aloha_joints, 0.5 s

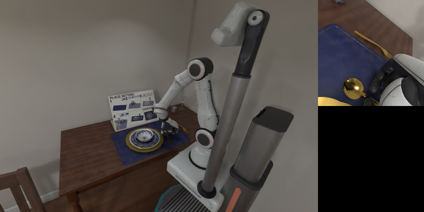R joints -4 13 135 -53 54 122, 430 -71 11, 4 15 -99, -22 -96 -16, 5, tips 24 47 154, 25 85 156, 9 62 104, -14 58 92, -31 56 82. Torso joints 453. Base. Camera -213 643 770, 65 -61 -46, -67 -74 4
[-0.063, 0.230, 2.358, -0.921, 0.949, 2.138, 0.04, 0.024, 0.047, 0.154, 0.025, 0.085, 0.156, 0.009, 0.062, 0.104, -0.014, 0.058, 0.092, -0.031, 0.056, 0.082, 0.453, 0.000, 0.000, 0.000]

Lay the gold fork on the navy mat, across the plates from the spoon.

[-0.052, 0.201, 2.360, -0.924, 0.973, 2.102, 0.09, 0.024, 0.042, 0.154, 0.024, 0.091, 0.156, 0.008, 0.061, 0.105, -0.014, 0.058, 0.094, -0.030, 0.055, 0.084, 0.453, 0.000, 0.000, 0.000]
